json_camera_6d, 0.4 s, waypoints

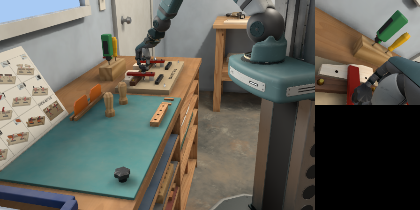R -66 -183 1437, 3 92 39, -70 -26 66, 19, tips 15 23 125, 15 70 126, 7 44 70. Base. Camera 1284, -3 -92 -39
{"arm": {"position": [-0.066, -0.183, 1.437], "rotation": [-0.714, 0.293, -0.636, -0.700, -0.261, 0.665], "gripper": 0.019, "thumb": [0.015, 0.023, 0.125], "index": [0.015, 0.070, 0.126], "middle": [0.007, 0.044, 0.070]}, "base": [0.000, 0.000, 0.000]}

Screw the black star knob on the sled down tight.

{"arm": {"position": [-0.066, -0.183, 1.436], "rotation": [-0.714, 0.292, -0.636, -0.700, -0.259, 0.666], "gripper": 0.027, "thumb": [0.014, 0.018, 0.124], "index": [0.018, 0.075, 0.125], "middle": [0.007, 0.044, 0.070]}, "base": [0.000, 0.000, 0.000]}
